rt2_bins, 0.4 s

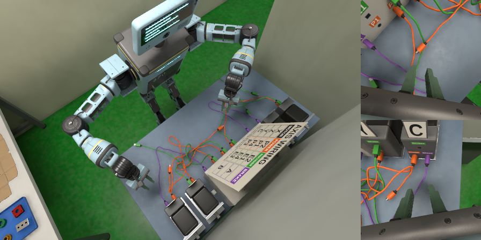R 555 -469 154, 48 16 -86, 32 -95 0, 31. L 503 123 159, 15 -25 -96, -86 -51 0, 20. Base. Camera 808 -385 1198, -37 23 -90, 64 77 -7

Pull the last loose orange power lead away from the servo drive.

0 123 128 131 126 129 133 182 144 77 100 132 129 74 208 128 128 128
